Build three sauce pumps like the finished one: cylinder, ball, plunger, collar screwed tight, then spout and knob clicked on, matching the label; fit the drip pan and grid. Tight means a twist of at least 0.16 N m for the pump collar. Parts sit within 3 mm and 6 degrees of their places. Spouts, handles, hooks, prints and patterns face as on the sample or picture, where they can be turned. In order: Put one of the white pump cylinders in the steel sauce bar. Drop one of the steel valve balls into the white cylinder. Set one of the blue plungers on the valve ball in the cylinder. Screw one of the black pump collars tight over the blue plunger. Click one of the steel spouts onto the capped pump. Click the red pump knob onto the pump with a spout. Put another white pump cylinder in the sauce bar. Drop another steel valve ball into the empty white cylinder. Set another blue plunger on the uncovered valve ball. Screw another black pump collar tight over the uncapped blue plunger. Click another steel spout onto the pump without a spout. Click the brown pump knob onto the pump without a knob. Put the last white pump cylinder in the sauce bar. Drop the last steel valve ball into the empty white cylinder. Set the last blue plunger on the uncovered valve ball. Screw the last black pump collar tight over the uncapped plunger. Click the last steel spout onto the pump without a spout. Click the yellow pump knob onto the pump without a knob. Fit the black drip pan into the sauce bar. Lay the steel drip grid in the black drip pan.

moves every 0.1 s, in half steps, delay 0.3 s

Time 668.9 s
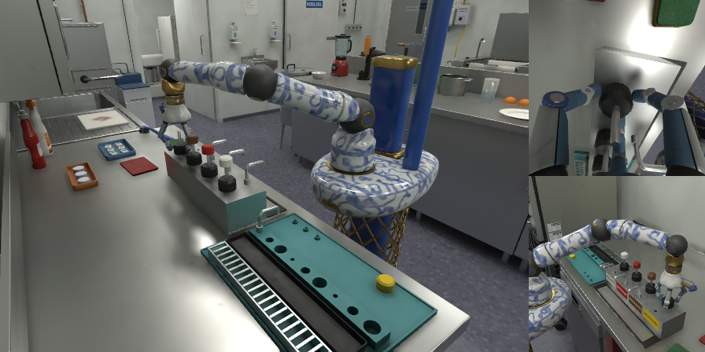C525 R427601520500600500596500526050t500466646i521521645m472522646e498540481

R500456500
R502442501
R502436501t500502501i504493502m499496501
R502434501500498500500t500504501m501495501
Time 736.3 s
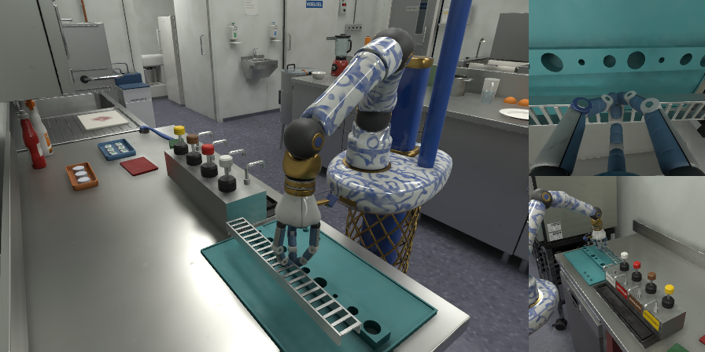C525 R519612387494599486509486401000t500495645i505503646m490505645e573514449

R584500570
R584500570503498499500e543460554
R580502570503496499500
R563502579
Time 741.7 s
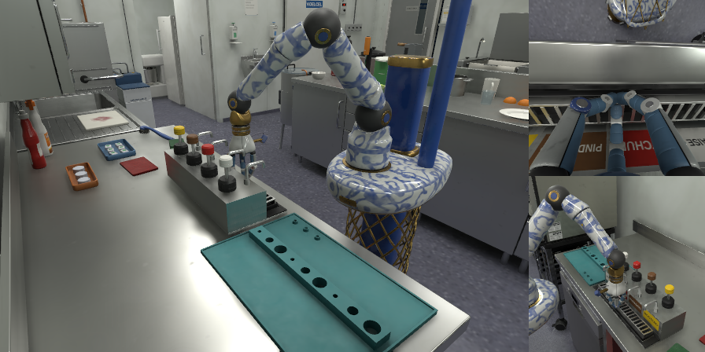C525 R482622505502600494511494401001t500492645i506503645m489505645e538507485

R503500499497504512500t500497501m494505502
R503500499499502508500
Rt500501500
R505500504m500501500
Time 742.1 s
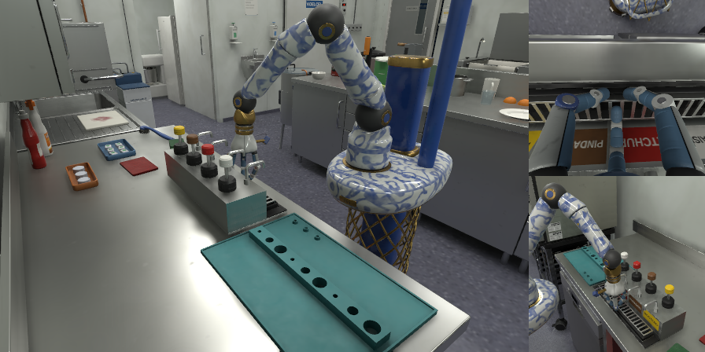C525 R482622505493599492508493401028t500478646i518510646m480511646e541503487

R509500506m502500500
R510500506
R510500506m503499500
R507500505m503499499
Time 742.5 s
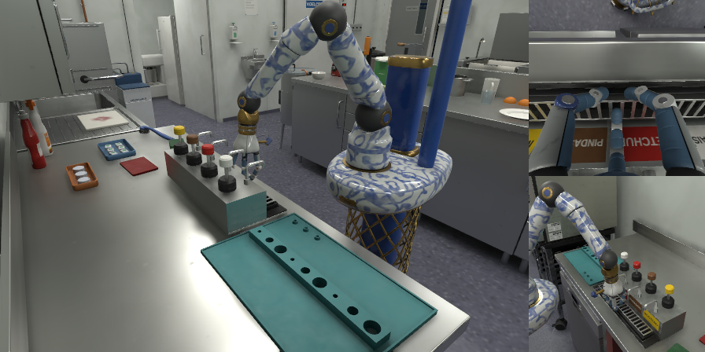C525 R483622505491599492508492401030t500478647i518510646m477513647e542502488

Rm503499499
Rm503499499
Rm503499499
Rm504498499
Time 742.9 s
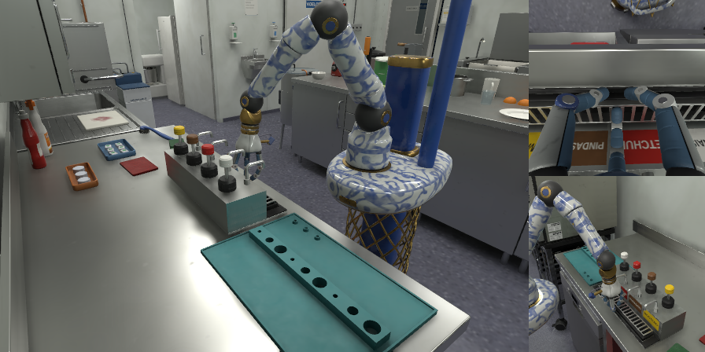C525 R484622506491599492508492401028t500478647i518510646m480512647e543502489

hold
hold
Rm502499500
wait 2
R500484500501500498500
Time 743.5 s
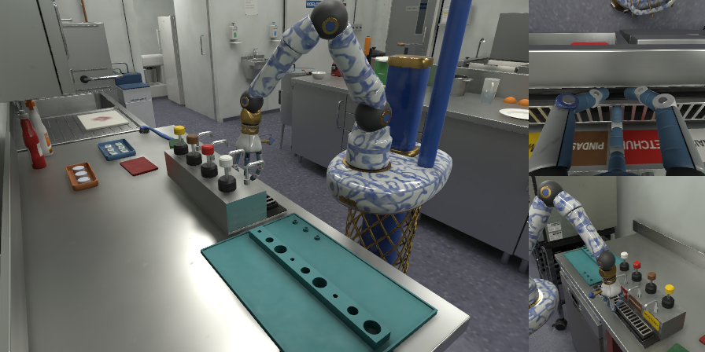C525 R484622506491599492508492401026t500478647i518510646m482510646e543502489

R502470501503500497500t500498500i503502500m498501500e518494488
R510462513504500495500t500494500i506504500m493504500
R522458526505500493500t500498500i502501500m496502500
R533450537507500492500t500494500i505503500m493504500
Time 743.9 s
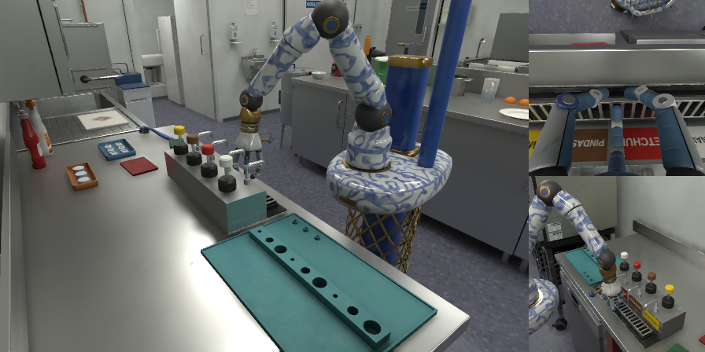C525 R485619507492599493508493401026t500478647i519511646m483510647e545501488

R539448537508500490500t500491500i508505500m491505500
R533456526507500492500t500485500i513508500m486508500
R521468517505500493500t500486500i513507500m487507500
R510484508i509505500
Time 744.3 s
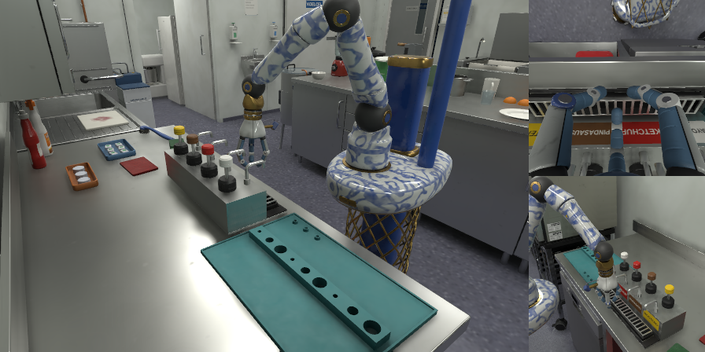C525 R491608513497600497507498400041t500471647i524514646m476514647e553496490

hold
R500500500
hold
hold
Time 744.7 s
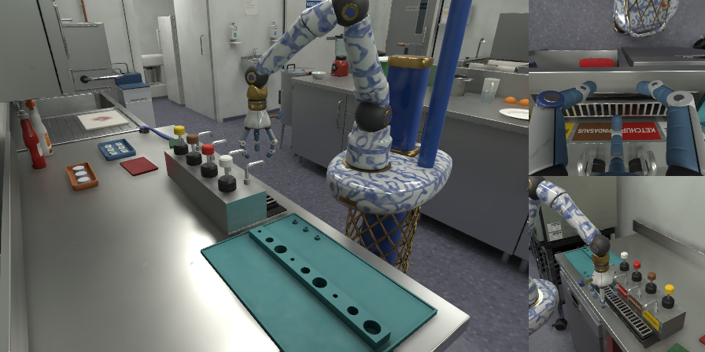C525 R494604516500600500507500400068t500457647i536521646m463521647e556494491

hold
hold
hold
hold
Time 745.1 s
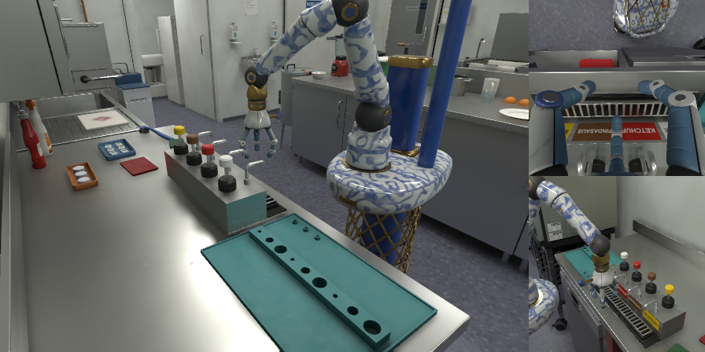C525 R494604516500600500507500400069t500457647i537521646m463521647e556494491

hold
hold
hold
